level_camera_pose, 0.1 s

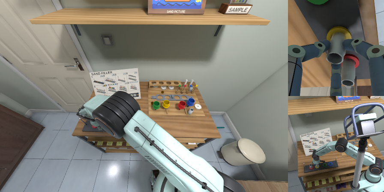R -318 705 318, -2 98 18, -80 9 -59, 24, tips 0 -19 147, 18 11 147, -18 11 147. Base. Head 0 50. Camera 768, 0 77 64, 100 0 0
R420676330498598518420509441024t500500500i500500500m500500500 B500500500 E500500

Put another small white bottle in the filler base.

R420676330498598518420509441022 E499500
